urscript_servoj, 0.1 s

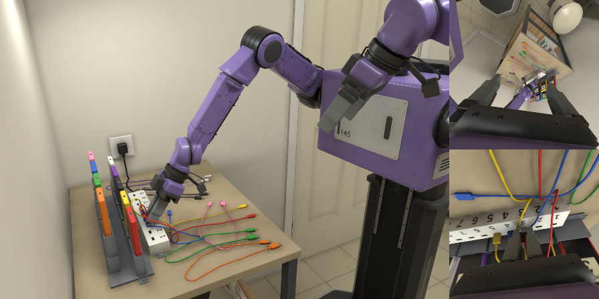R joints 127 -10 -8 95 -74 7 83, 640 -257 840, 57 -5 -82, 8 100 0, 15. L joints 153 61 68 128 -20 -82 18, 349 98 1159, 17 -48 -86, 94 34 0, 94. Torso joints 706. Base. Camera 836 519 1343, -45 -81 -37, -87 50 -3
servoj([2.2235, -0.1763, -0.1427, 1.6630, -1.2880, 0.1261, 1.4535]) # right
rq_move(215) # right
servoj([2.6675, 1.0567, 1.1868, 2.2349, -0.3533, -1.4248, 0.3182]) # left
rq_move(0) # left
set_torso([0.706])
set_base([0.000, 0.000, 0.0000])

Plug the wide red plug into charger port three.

servoj([2.2182, -0.2398, -0.1995, 1.6887, -1.2233, 0.2094, 1.4099]) # right
rq_move(255) # right
servoj([2.6672, 1.0550, 1.1869, 2.2349, -0.3541, -1.4234, 0.3186]) # left
